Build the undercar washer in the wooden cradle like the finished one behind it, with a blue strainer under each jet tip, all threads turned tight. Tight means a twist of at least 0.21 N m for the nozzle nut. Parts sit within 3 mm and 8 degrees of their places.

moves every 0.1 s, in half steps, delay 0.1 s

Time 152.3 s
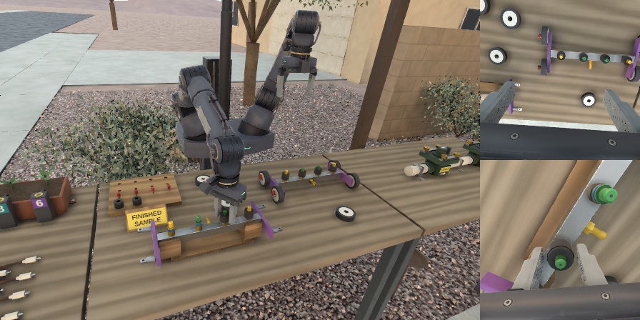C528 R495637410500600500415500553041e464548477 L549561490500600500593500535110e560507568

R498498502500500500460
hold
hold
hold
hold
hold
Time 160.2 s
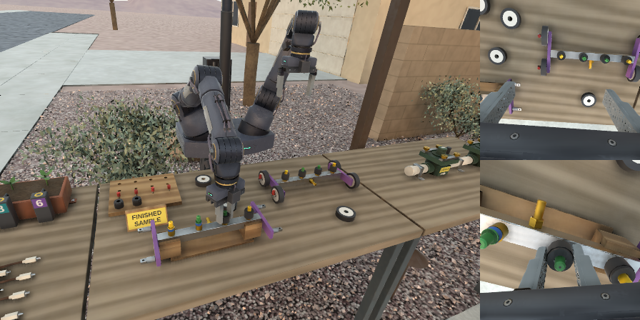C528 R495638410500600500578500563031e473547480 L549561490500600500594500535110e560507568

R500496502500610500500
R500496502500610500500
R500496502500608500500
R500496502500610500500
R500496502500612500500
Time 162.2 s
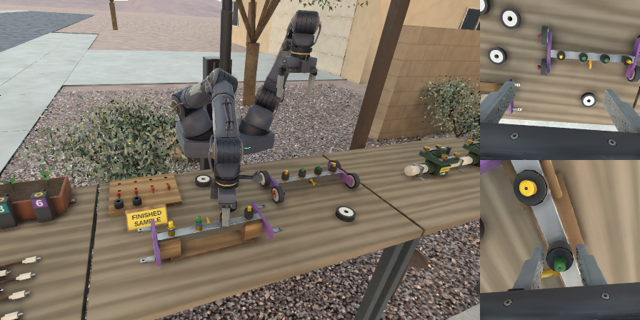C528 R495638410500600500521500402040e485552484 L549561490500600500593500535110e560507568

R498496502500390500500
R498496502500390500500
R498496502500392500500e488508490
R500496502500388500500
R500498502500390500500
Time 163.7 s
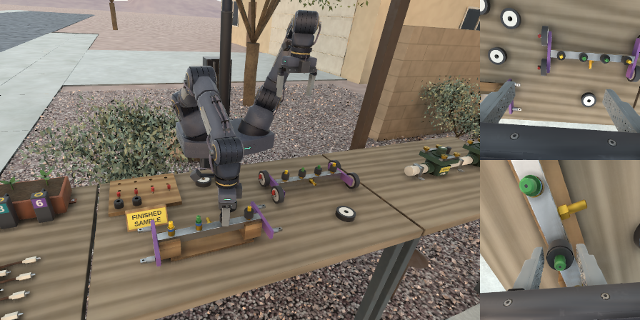C528 R495639410500600500480500598040e468548478 L549561490500600500594500535110e560507568

R500496502500390500500
R498496502500398500500
R498496502500438500500
R498496502498478500500
hold
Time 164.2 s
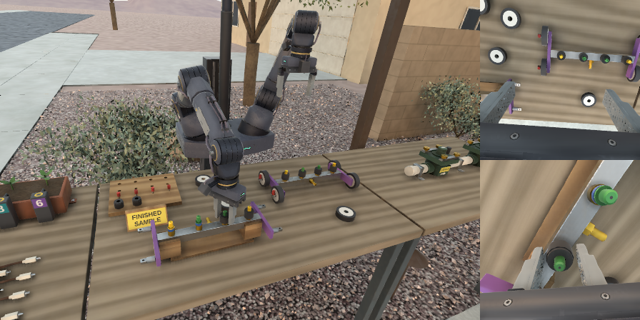C528 R494638410500600500415500553040e463548476 L549561490500600500594500535110e560507568

R500496502500500500460
hold
hold
hold
R500496502
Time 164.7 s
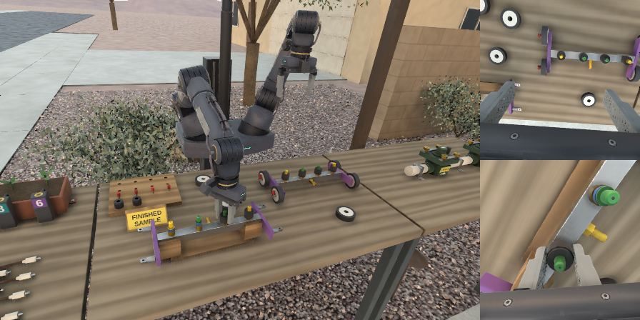C528 R495638410500600500415500552031e463548476 L549561490500600500594500535110e560507568

hold
R500496502500508500500
R500496502500548500500
R500496502500588500500
R500496502500608500500
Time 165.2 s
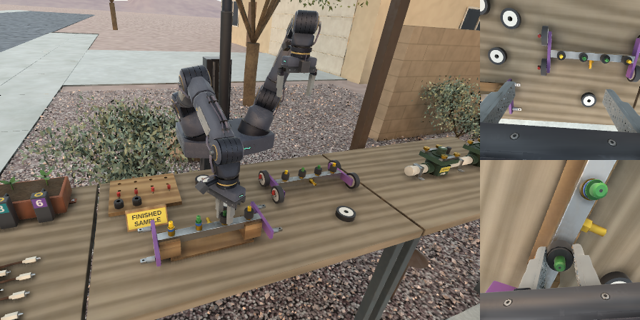C528 R495638410500600500430500571031e464548477 L549561490500600500594500535110e560507568

R500496502500612500500
R500496502500608500500e529512504
R500496502500608500500
R500496502500608500500
R500496502500610500500
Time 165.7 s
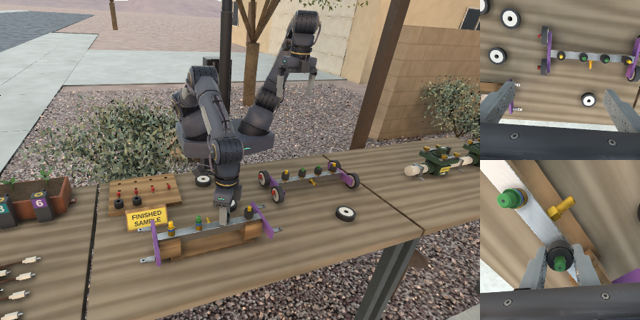C528 R495639410500600500527500596031e470547479 L549561490500600500593500535110e560507568

R500496502500610500500
R500496502500608500500
R500496502500598500500
R500496502500580500500
R500496502500566500500e520516499
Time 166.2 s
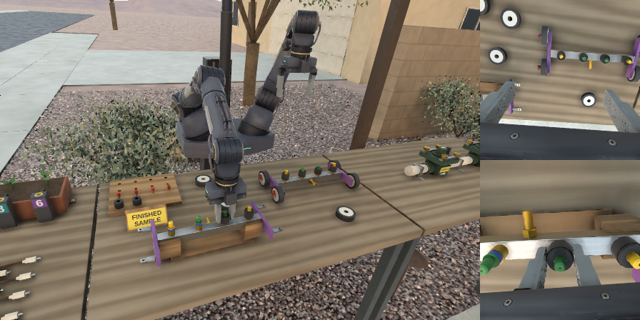C528 R495639410500600500595500532031e475548481 L549561490500600500594500535110e560507568

R500496502500552500500
R500496502500536500500
R500496502500526500500
R500496502500522498500
R500496502500522498500
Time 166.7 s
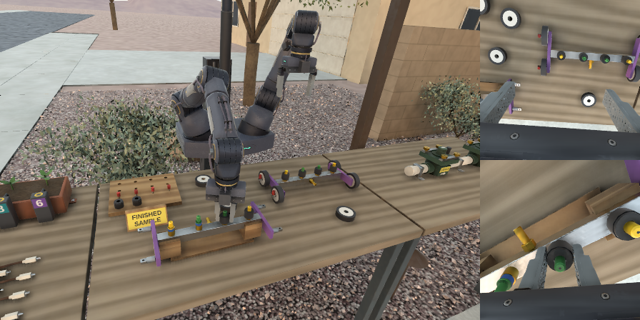C528 R495639410500600500600500493031e478549482 L549561490500600500593500535110e560507568

R500496502500522500500
R500496502500522500500
R500496502500522500500
R500496502500522500500
R500496502500522500500
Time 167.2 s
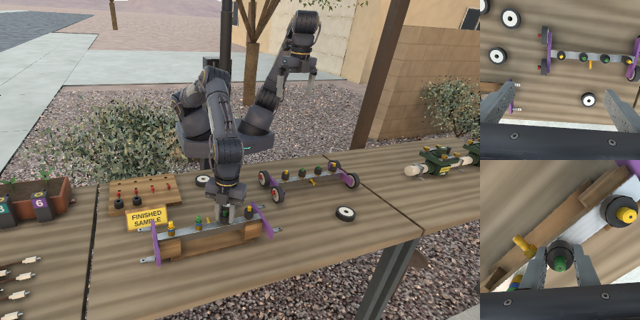C528 R495639410500600500596500472031e479549482 L549561490500600500594500535110e560507568

R500496502500520500500
R500496502500522500500
R500496502500522500500
R500496500500518498500
R500496500500512498500
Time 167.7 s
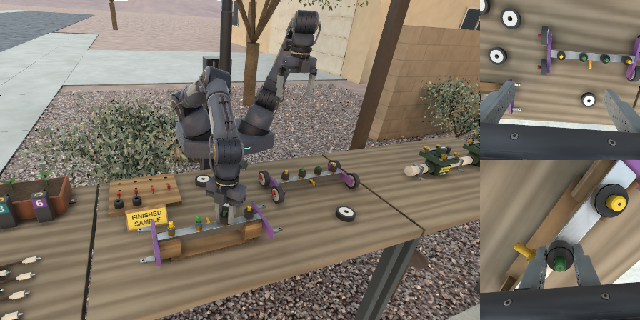C528 R495639410500600500589500455031e480549482 L549561490500600500594500535110e560507568

R500496502500508500500
R500496502498508500500
R500496502498508500500
R500496502500508500500
R500496502500514500500
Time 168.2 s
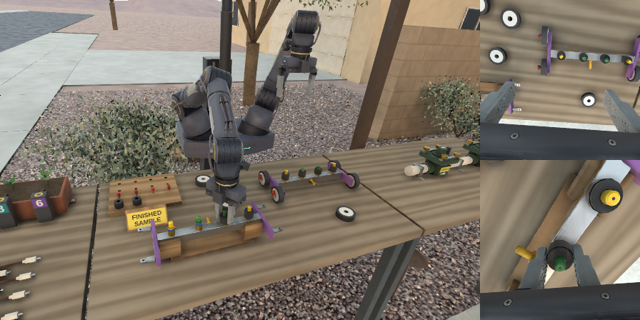C528 R495639410500600500585500448030e480549482 L549561490500600500594500535110e560507568

R500496502500520500500
R500496502500518500500
R500496502500496500500
hold
hold
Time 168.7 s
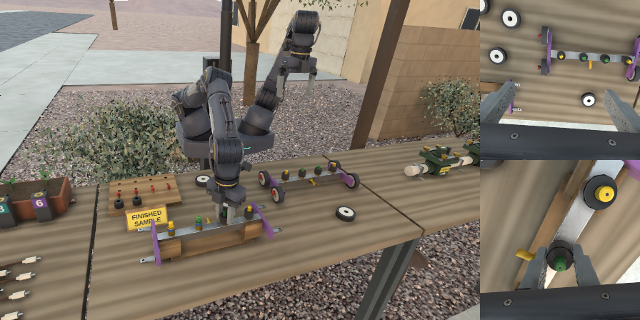C528 R495639410500600500582500442030e480550483 L549561490500600500594500535110e560507568

hold
hold
R498496502500498500512
hold
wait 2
R498494502
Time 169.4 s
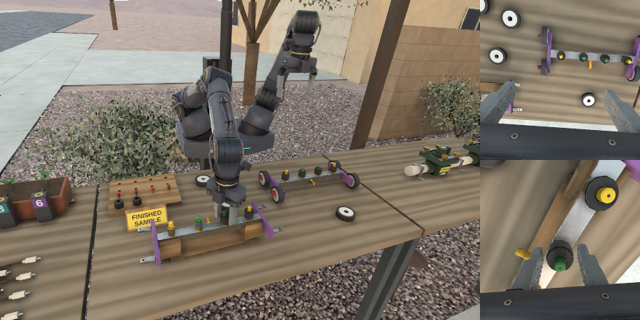C528 R495639410500600500582500443042e480549482 L549561490500600500593500535110e560507568

R498486502
R498474502
R491456505500494500500
R477444511500486500504
R460446520500478500500
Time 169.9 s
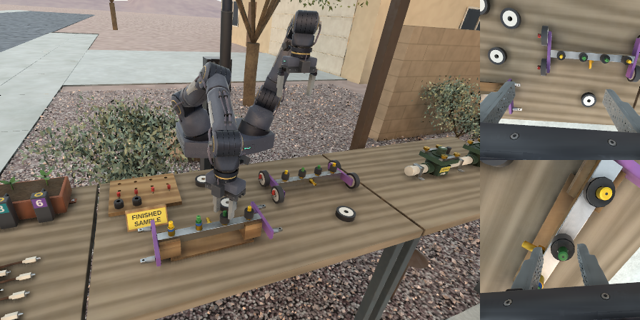C528 R493632411500600500584500446042e479546484 L549561490500600500593500535110e560507568

R445452526500470500500
R436466529500466500500
R430476532500464500500
R426482535500464500500
R426486535500464500500
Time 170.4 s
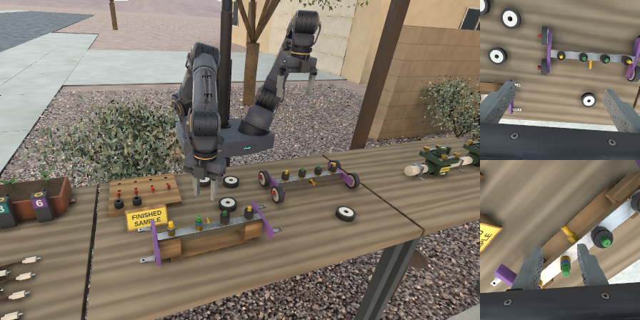C528 R477623418500600499596500473042e469532490 L549561490500600500594500535110e560507568

R424490535500464502500
R424494535500464502500
R426496535500464500500
R426498535500464500500
R428502533500464500500
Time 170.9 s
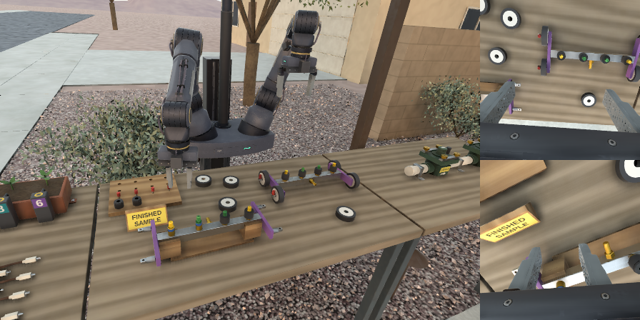C528 R456622427500600499600500508046e455522496 L549561490500600500594500535110e560507567

R424506535500464502500e460492504
R426508535500464502500e462496503
R430510532500464500500e460498502
R428516533500464500500
R428522533500464500500
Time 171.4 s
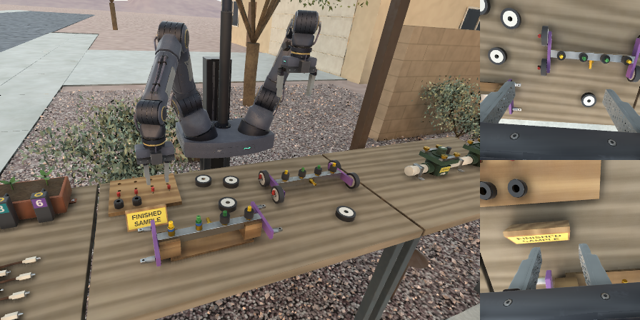C528 R436625436500600499591500541046e442518500 L549561490500600500594500535110e560507567

R432526532500464500500
R434532532500462502500
R441540529500464502500
R449548525500466500500
R464548517500472500500
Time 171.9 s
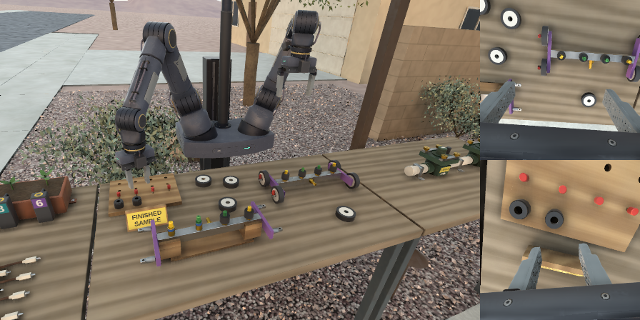C528 R418635444500600500572500570046e431519500 L549561490500600500594500535110e560507567

R478544513500480500500
R489532508500488500500
R495518505
R498504502
hold
